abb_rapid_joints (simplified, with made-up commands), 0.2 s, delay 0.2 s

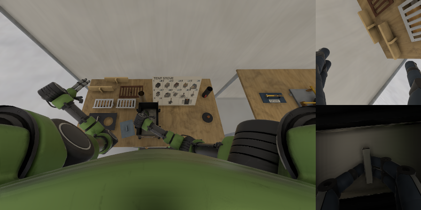R joints -59 2 85 -35 -77 -119, 332 83 76, -9 -15 -98, -100 1 9, 5, tips 0 -12 144, 12 10 146, -12 10 146. L joints 46 8 118 0 -103 -75, 488 518 346, 76 -11 -64, -48 56 -67, 126, tips 0 75 145, 12 -74 147, -12 -74 147. Torso joints 638. Base. Head 0 66. Camera 92 2 970, 41 0 -91, 0 -100 0
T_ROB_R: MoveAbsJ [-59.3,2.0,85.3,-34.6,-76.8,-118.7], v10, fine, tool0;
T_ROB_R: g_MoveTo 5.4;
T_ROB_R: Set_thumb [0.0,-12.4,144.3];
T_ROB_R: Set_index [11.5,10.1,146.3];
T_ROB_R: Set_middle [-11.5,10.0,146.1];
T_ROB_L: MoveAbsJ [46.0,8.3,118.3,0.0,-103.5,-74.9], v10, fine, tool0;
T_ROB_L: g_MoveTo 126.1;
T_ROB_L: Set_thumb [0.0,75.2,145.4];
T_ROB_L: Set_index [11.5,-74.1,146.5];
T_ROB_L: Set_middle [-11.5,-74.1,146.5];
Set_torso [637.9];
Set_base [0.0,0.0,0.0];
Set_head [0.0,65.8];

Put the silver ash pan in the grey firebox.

T_ROB_R: MoveAbsJ [-59.2,1.9,85.9,-34.5,-77.1,-119.0], v20, fine, tool0;
T_ROB_R: g_MoveTo 8.2;
T_ROB_R: Set_thumb [0.0,-14.5,144.5];
T_ROB_R: Set_index [11.5,12.5,146.7];
T_ROB_R: Set_middle [-11.5,12.0,146.4];
Set_base [0.1,0.0,0.0];
